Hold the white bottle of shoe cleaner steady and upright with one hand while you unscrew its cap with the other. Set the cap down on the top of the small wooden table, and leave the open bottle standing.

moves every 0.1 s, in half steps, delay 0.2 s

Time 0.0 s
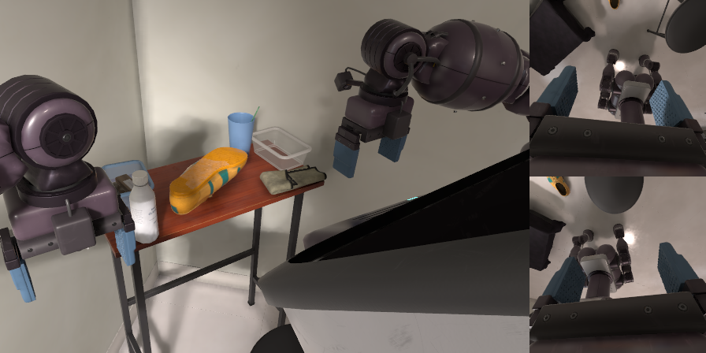C532 R542582396500600500582500557094e625558412 L450588335499600501582500557094e400558266

hold
R498506501e487528517 L500508502e490532514
R495522503500500492500 L499522504498500500500
R493546504500500485500e447586547 L499534506e477596544
R500528498500500500500e448628553 L502518499e473632565
R509500498500500510500e462616538 L501504496502500500500e482612557
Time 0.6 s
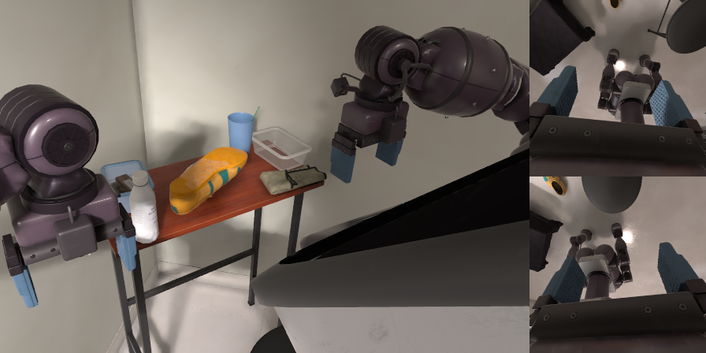C532 R541586397504600500582497557094e622562415 L449592336500600500582500557094e398563268

R511478499e483562516 L501488494e494556532
R510484492502502507500e495524505
hold
hold
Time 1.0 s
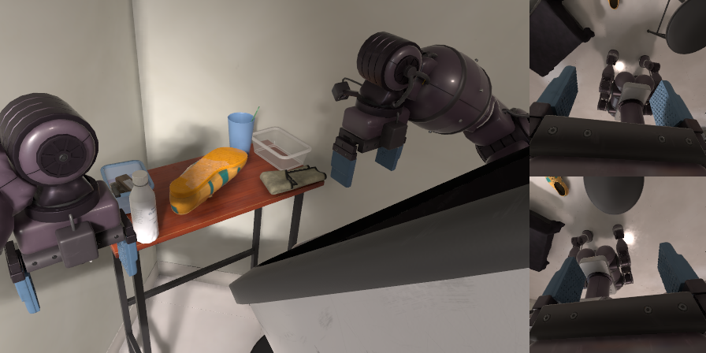C532 R543586396500600500582500557094e615580422 L450592334499600501582500557094e395582278

R488502505498514500500e498490500 L500506508501500502500
R476500506500534500500e487482501 L502508517507500506500e501492504
R453506515500564500500e463488509 L503520536515502508500e503484505
R433508522500590500500e440496516 L502528550518502511500e503482511
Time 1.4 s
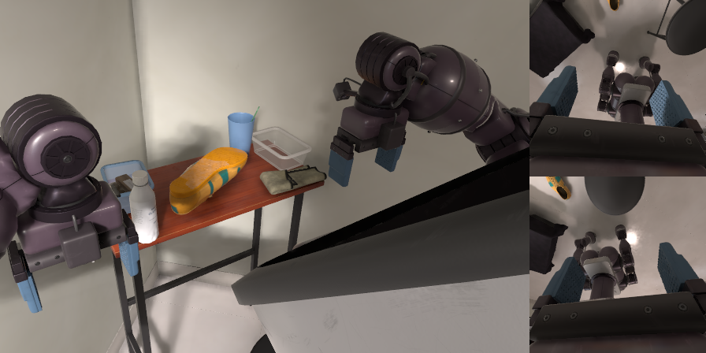C532 R541587397500600500587500550094e614580422 L450593336498600502582500557094e395583278

R423510526500602500500e432498518 L502532556521502514500e504496524
R421508526500604500500e433496514 L504530559523502514500e502510532
R424510524500604500500e445476505 L504530557521502514500e503518536
R424510522500602500500e460446494 L502530556521502514500e504518534
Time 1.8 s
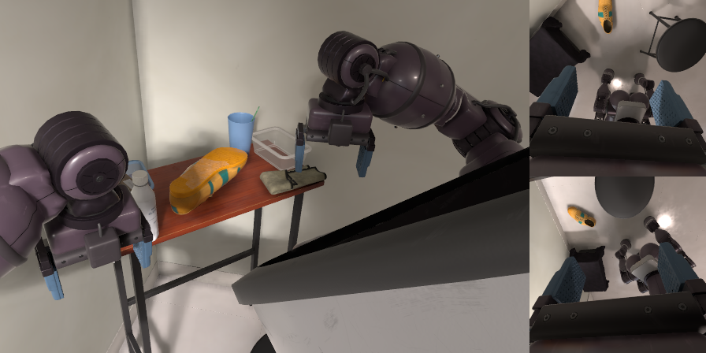C532 R525589402501600500597499476094e600578426 L451600348489598518583499556094e396581283

R426508523501602502500e461442492 L504530557521502514500
R424508524501604502500e449470498 L502530556523502514500
R423512528500604502500e440486499 L502532558523502514500
R421512526500604502500 L502530558521502514500
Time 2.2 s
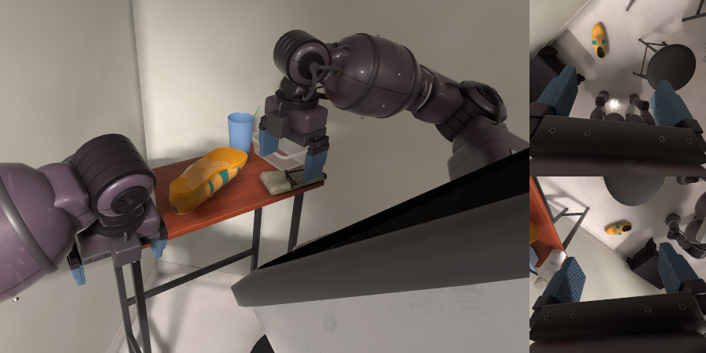C532 R510590407501600500561500421094e592570425 L451606359481593531583499555094e397584289

R422510524502606500500 L502528558521502514500
R422512524500606500500 L502530558523502514500
R422512524500606500500e432494491 L500530558523502514500
R422512524502606500500e433490487 L502530558523502514477
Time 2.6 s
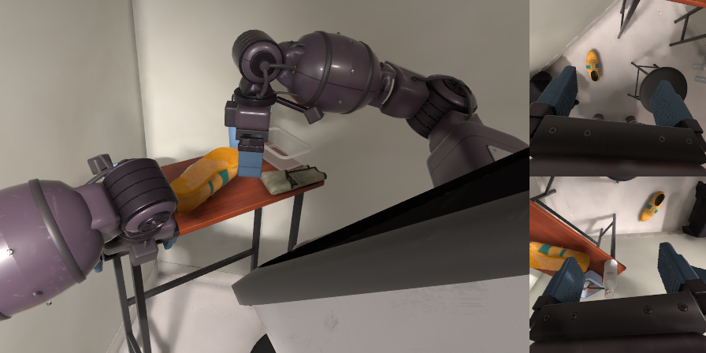C532 R494593412501600500487500401094e578568425 L452612371472585545584499554094e398589296

R422510524501604502500e432492485 L500528558521502514500
R421512526501604502500e430496482 L500528558521502514500
R421514526502606500500e429496478 L498528559523502514500
R422516524500606500500e426498475 L498530557523502514500
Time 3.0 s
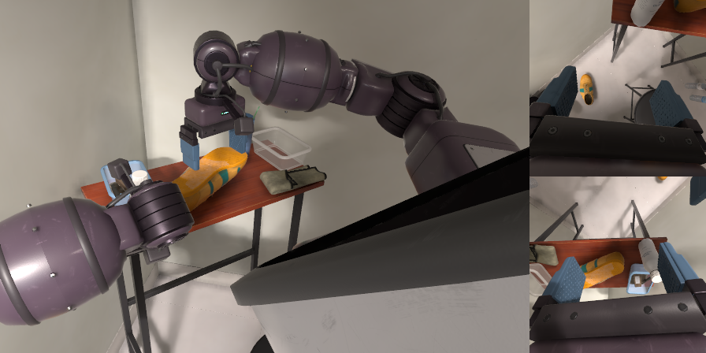C532 R477596418500600500420500439094e564567423 L452618384465573558585499553094e401595303

R421516526500604500500e425502471 L496528557523502514500
R423516526502604500500e420502465 L496526559521502516500
R422516524502606500500 L492526558521502514500
R422516524501604502500 L490526555521502514500
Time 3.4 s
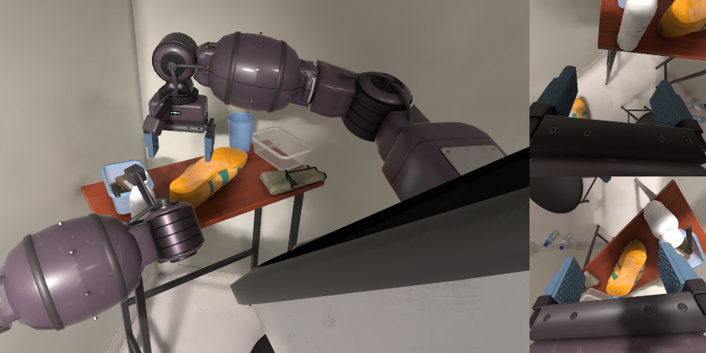C532 R459599424501600500403501524094e543566415 L451625398458557571586500551094e404603310

R428518523502598500500 L489524553521502514500e512524517
R435518521500590500500 L488520548519502513500e511518515
R444516517500576500500 L488514540516502510500
R460512513502556500500 L489510528513502507500
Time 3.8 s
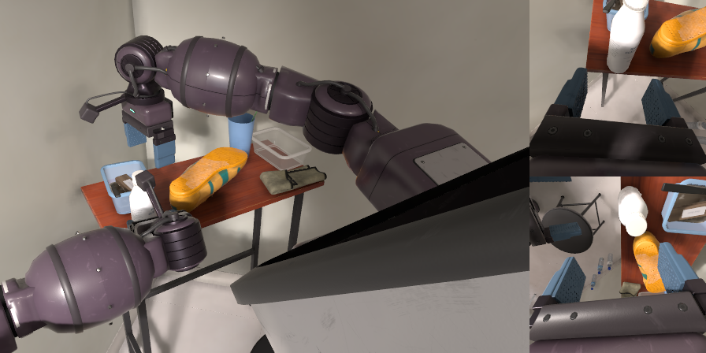C532 R445602429501600500437501578094e529568407 L449629408454543578586500551071e407607313

R475510508502534500500 L492508516507502504500
R489504503 L496502507
R496502499500502502500 L500500502
hold
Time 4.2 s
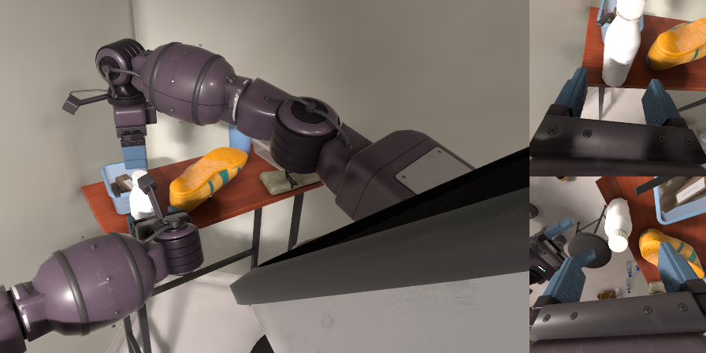C532 R437605431501600500469500595094e515572395 L447631414453535581587500550071e408611314

R500502502500500500500
hold
hold
R504502501500500500460 L496502507
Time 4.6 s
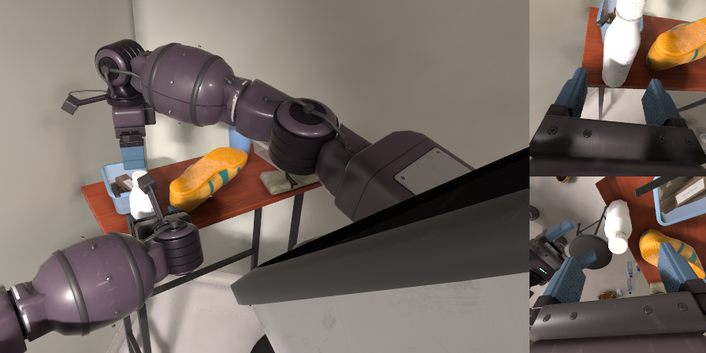C532 R437605431501600500470500595094e515572395 L447631414453535581587500550071e408611314

R508510500500500500460 L492506516
R510522502500500500460 L484512529502500500500
R510532502 L479516542e511504515
R506536501500500502469 L474518547e512502517
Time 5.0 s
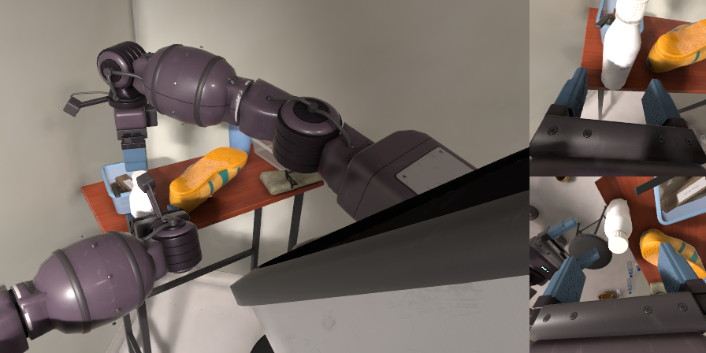C532 R438606431501600501470500595091e516572397 L446632416453535581587500550071e409611315

R504538501 L474516547502500499500e512506517
R502538500 L474518545e514508518
R500538498 L475520543
R500526500 L482512532
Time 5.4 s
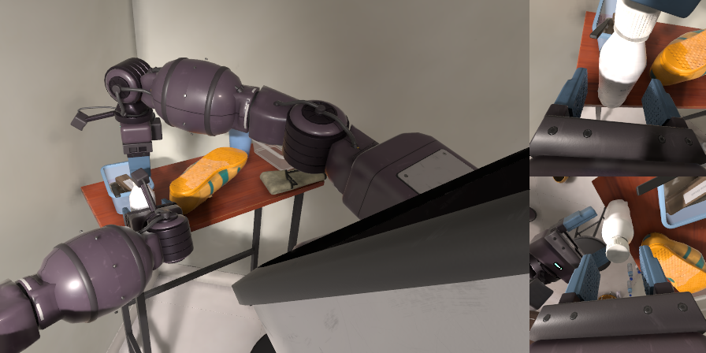C532 R440614431500600501470499595052e521575402 L441636426453534582587499550071e411612318

R500516500 L489508520
hold
hold
L500500500
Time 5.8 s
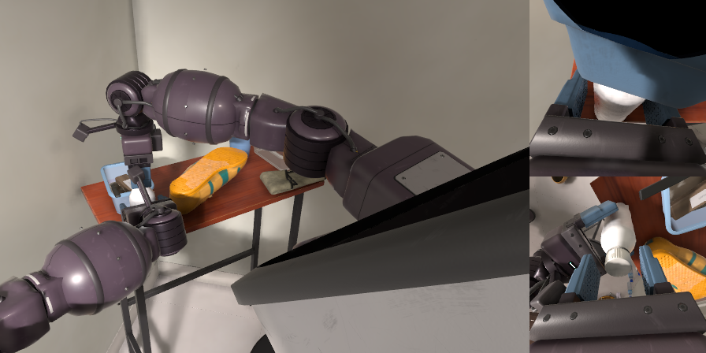C532 R439619431500600500469500595052e521578403 L437638433453534582587499550071e414614321

L500500500500500500460
L500500500500500500460
L500500500500500500460
hold
L500500500500500500460
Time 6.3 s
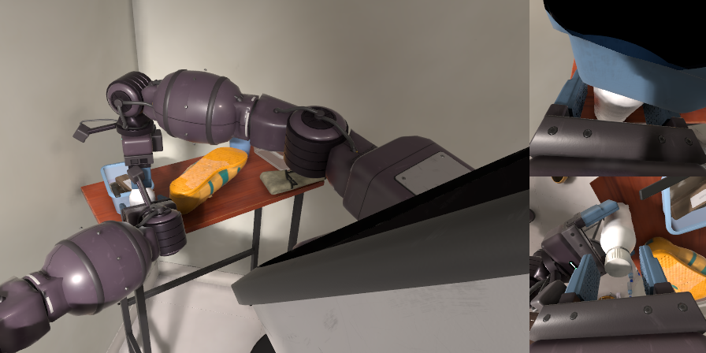C532 R439619431500600500469500595052e521578403 L437639433454534582587499550071e414614321

L500502500500500500490
L500502500500500500490
L500502500500500500490
R500502500
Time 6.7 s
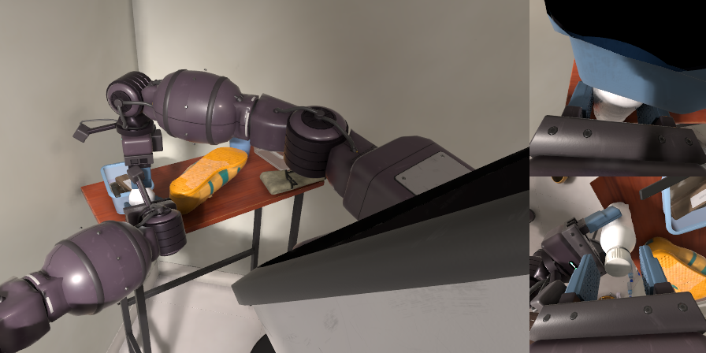C532 R440619431500600500469500595052e521578403 L437638433454534582587499550052e414614321

hold
hold
hold
hold
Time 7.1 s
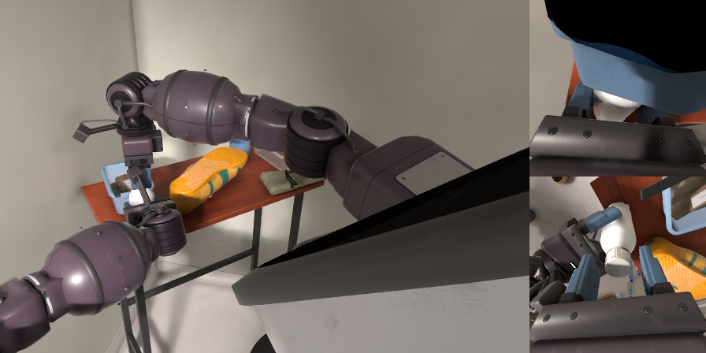C532 R440619431500600500469500595052e521578403 L437638433454534582587499550052e414614321

hold
R500502502
R500504502500500500460
R498504500500500500460
R498502500500500500460
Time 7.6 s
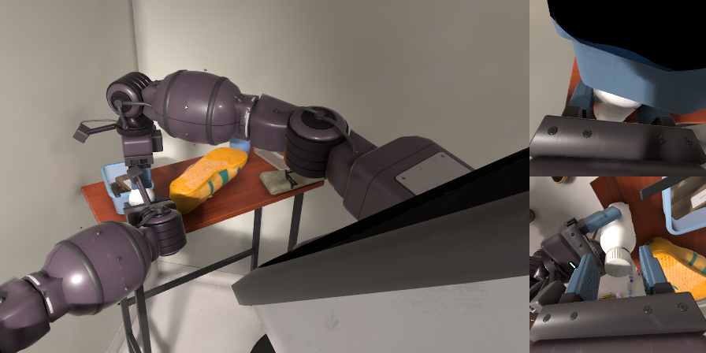C532 R440619431500600500469500595052e521578403 L437638433454534582587499550052e414614321

R500500500500500500460
R500500500500500500464
hold
R500500500500496500500
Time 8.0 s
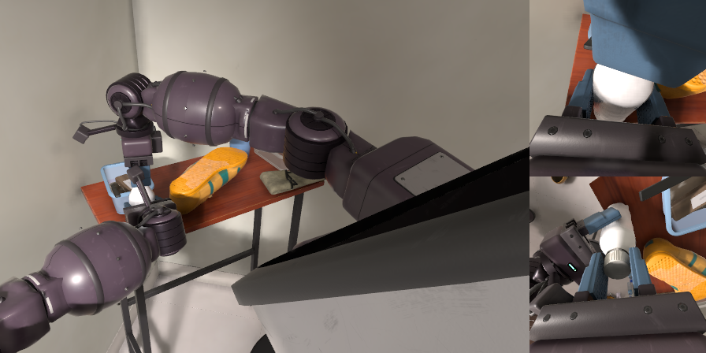C532 R439620431500600500469500595030e521578403 L437638433454534582587499550052e414614321

R500500500500478500500
R500500500500454500500
R500500500500422500500
R500500500500398500500
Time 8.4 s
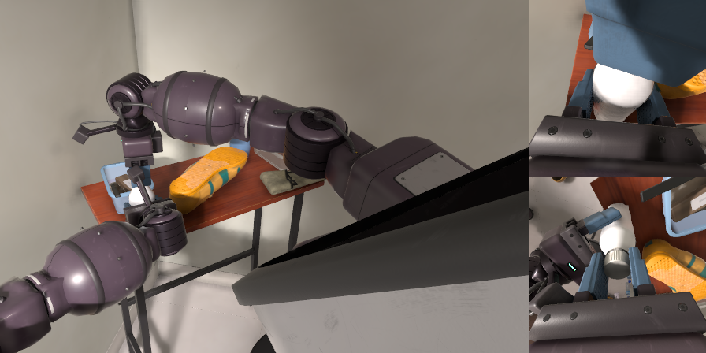C532 R439620431500600500465500594029e521578403 L437638432452534581586499551052e414614322

R500498500500390500500
R500498498500390500500
R500498498500392500500 L500502500498500500500
R500498498500392500500
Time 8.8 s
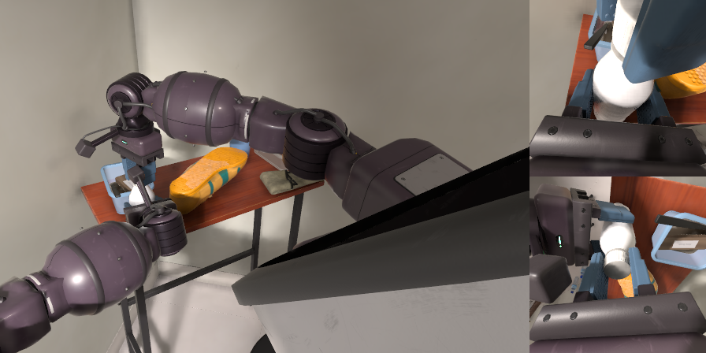C532 R439620432500600500409500542029e521579403 L437638432453533582587499550052e414614321

R500498500500392500500
R500498500500392500500
R500498500500392500500
R500498500500392500500
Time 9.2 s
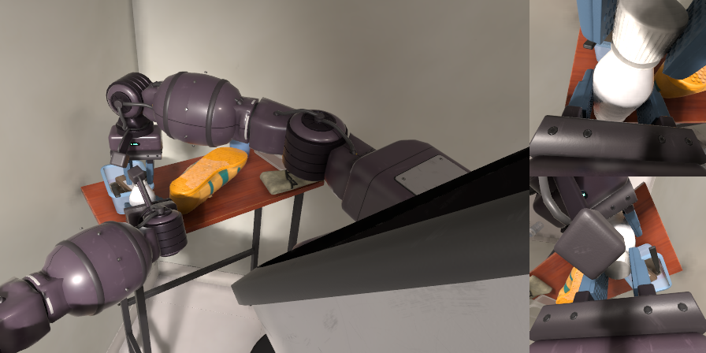C532 R439620431500600500404500473029e521579403 L437638432453533582587499550052e414614321

R500498500500392500500
R502498500500392500500
R502498500500392500500
R502498500500392500500
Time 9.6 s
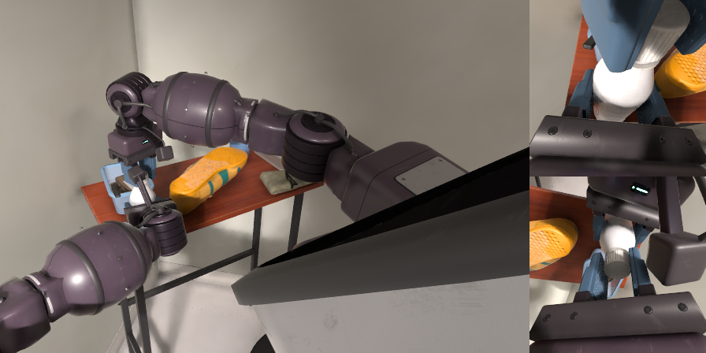C532 R439620431500600500462500408029e521580403 L437638432453534582587499550052e414614321

R502498500500392500500
R502498500500392500500
R502498500500392500500
R502498500500392500500
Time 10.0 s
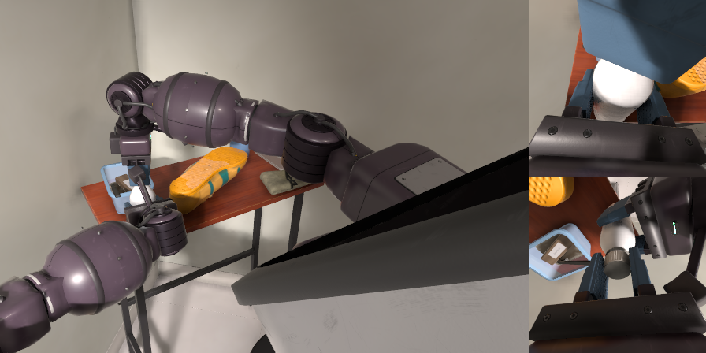C532 R439620431500600500531500405029e521581403 L437638432453534582587499550052e414614321

R500498500500392500500
R500498502500392500500
R500498502502392500500
R502498500502392500500
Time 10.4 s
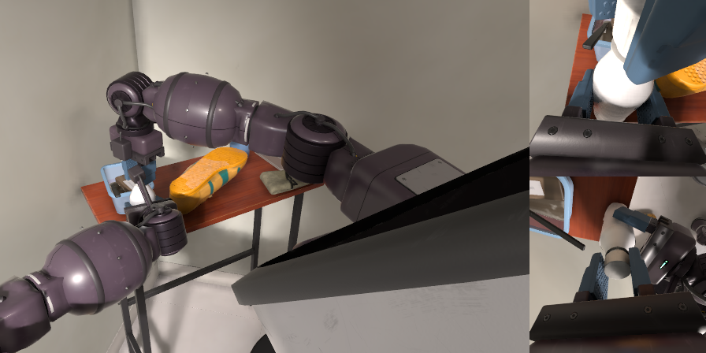C532 R439619431500600500594500466029e521581403 L437638433454534582587499550052e414614321

R502498500500392500500
R500498502500396500500
R500498502500414500500
R500500500502438500500
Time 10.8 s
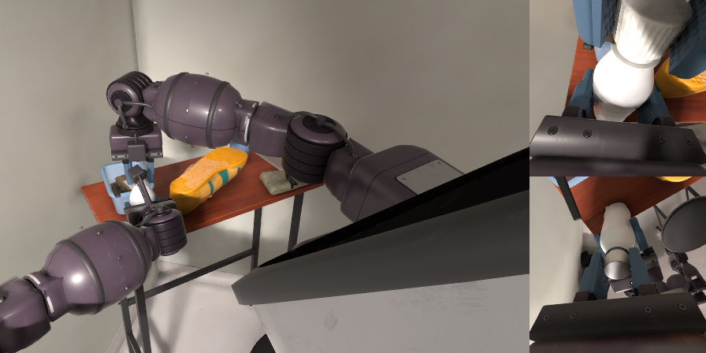C532 R439619431500600500590500544029e521581403 L437638433454534582587499550052e414614321

R500496500500466500500
R500490500
R498478500
R500472500
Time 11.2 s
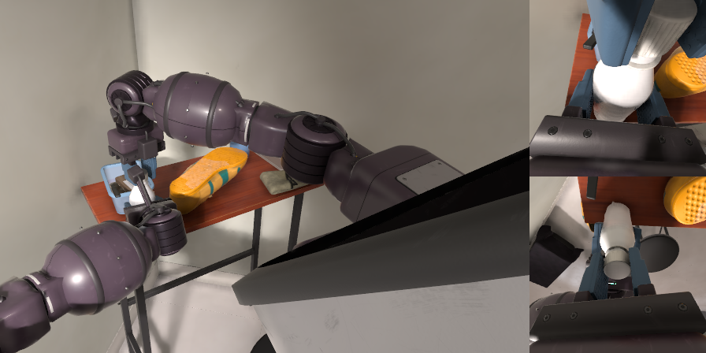C532 R440619431500600500567500575029e521581403 L437638433454534582587499550052e414614321

R500470500
R500472502
R498482500
hold
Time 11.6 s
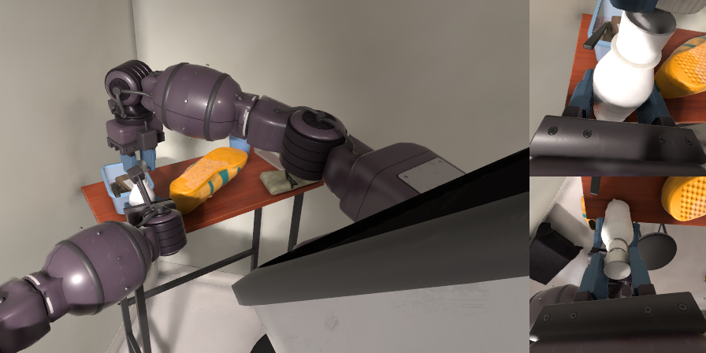C532 R440613431500600500566500575029e520578402 L437638432454534582587499550052e414614321

hold
hold
R516500512502502500500
R534498527
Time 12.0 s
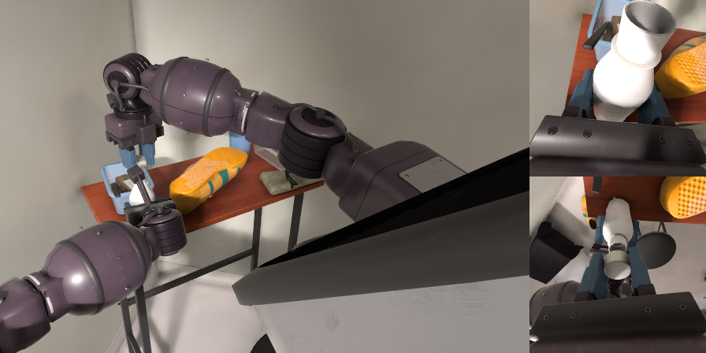C532 R439611431500600500566500575029e520577401 L437638432454534582587499550052e414614321

R559496546500504500500
R571496555498506500500e570492551
R579496561498506500500
R581498562500506500500
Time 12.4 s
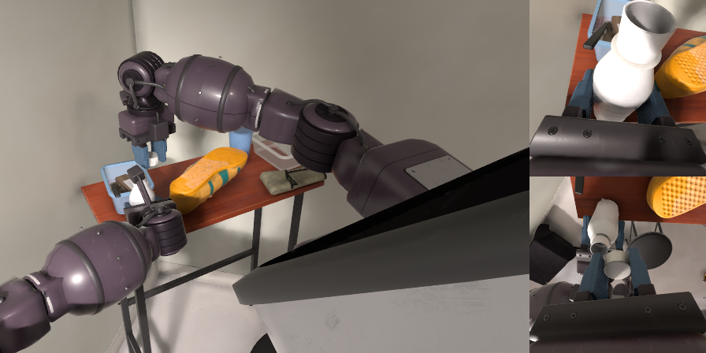C532 R446611436500600501568499574029e527577408 L437638432454534582587499550052e414614321

R581504562500506500500
R581508562498506500500
R579516561498506500500
R578520559500506500500
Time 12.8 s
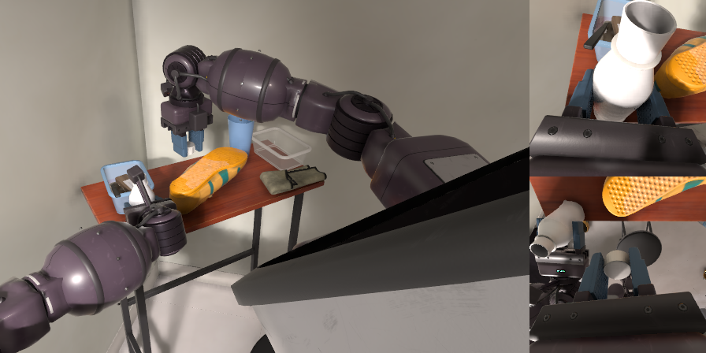C532 R464610450500600500571500570029e544576418 L437638432454534582587499550052e414614321

R576532558500506498500
R571544555500506498500
R562560549500506500500
R553572542500506500500
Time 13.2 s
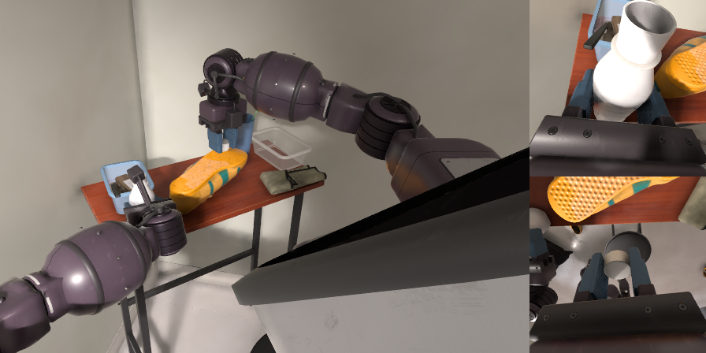C532 R481615462500600500574500567029e558579424 L437638432453534582587499550052e414614321

R543584534500506500500
R533590525500506500500
R523596516500506500500e516536504
R512596509500506500500
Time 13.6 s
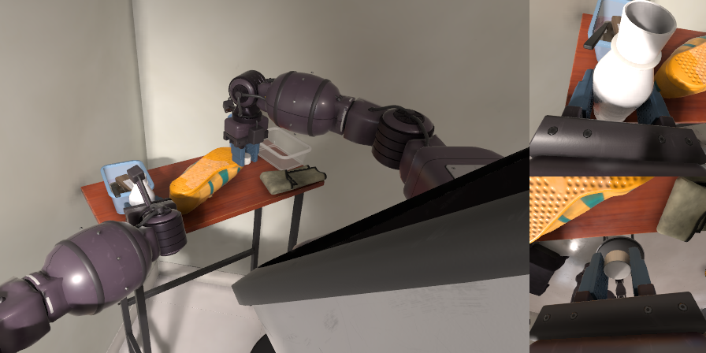C532 R494633472500600500577500563029e568589427 L437638432453534582587499550052e414614321

R507582506500506500500
R503564503
R500542500502502500500
R498528500
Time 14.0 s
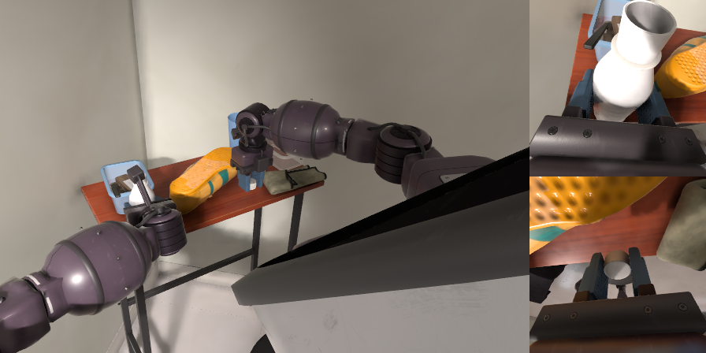C532 R497650474501600500580500560029e569594427 L437638432453534582587499550052e414614321

R498516500
R500510500
R500506500
hold
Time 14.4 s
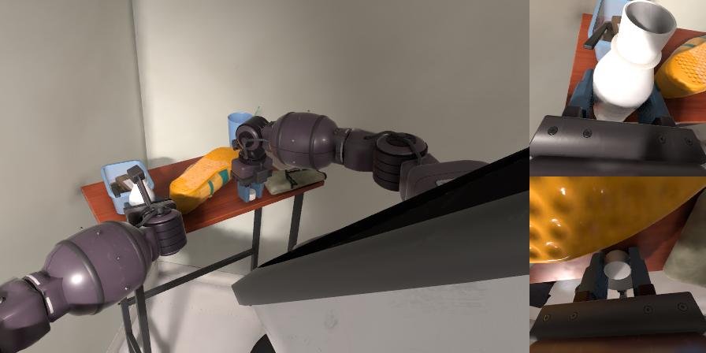C532 R497657474500600500580499560029e568598427 L437638432453534582587499550052e414614321

hold
R500500500500500500523 L500502502500500500519
hold
hold
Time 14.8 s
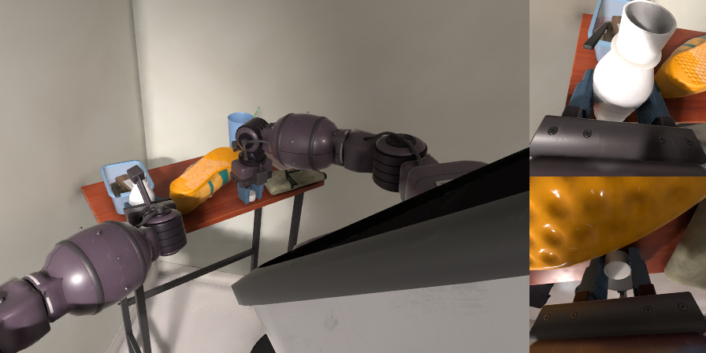C532 R497657474500600500580499560029e568598427 L437638432453534582587499550052e414614321

hold
L500498500
hold
L500498498
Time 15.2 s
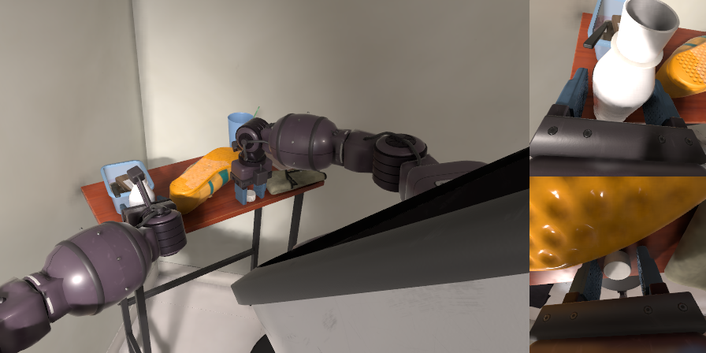C532 R497657474500600500580499560052e568598427 L437639433453534582587499550071e414614321

R500492500 L504498491
R500478500 L511492480
R500452500 L522482462e487488486
R500434500 L533478444e484484482
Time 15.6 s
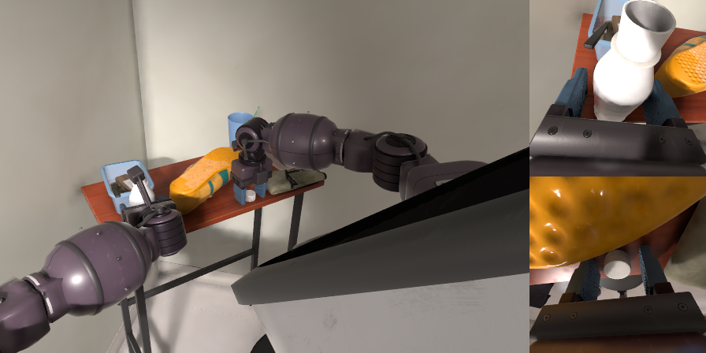C532 R497657474500600500580499560052e568598427 L437638432453534582587499550071e413614321

R500424500 L536474437e483488477
R500424500 L536474437e484492480
R500426500 L536474437e488492483
R500430500 L535476441e489492485
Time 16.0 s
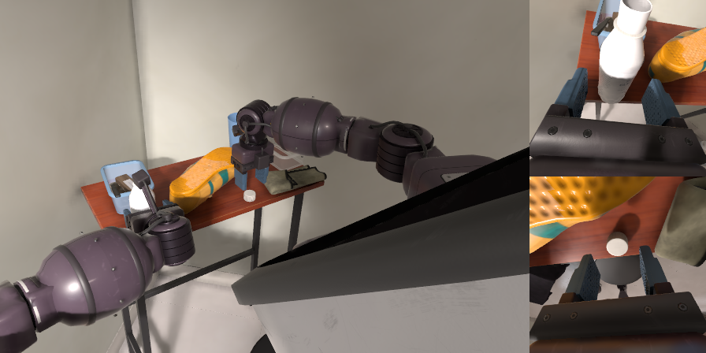C532 R497644474500600501580500560052e569592427 L443634421454534582587499550071e410612317

R500444500 L526480455e494492490
R500468500 L517488471
R500488502 L507498487
hold
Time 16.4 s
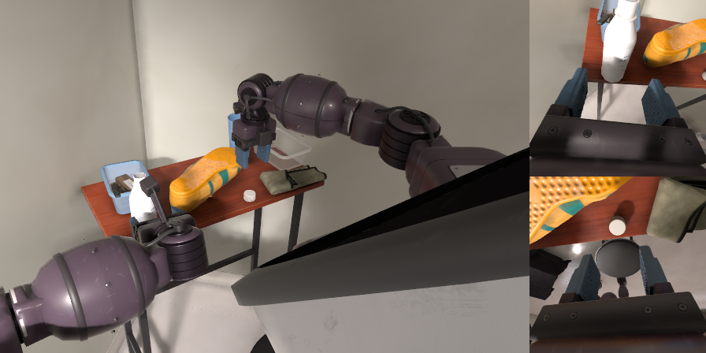C532 R497628474500600501580500560052e569584427 L451628408453534582587499550071e407610313

hold
hold
hold
hold
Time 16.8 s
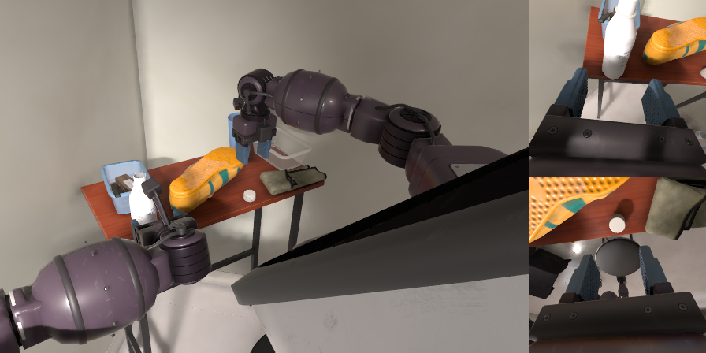C532 R497627474500600500580500560052e569584427 L451628407453534582587499550071e407610313

hold
hold
hold
hold
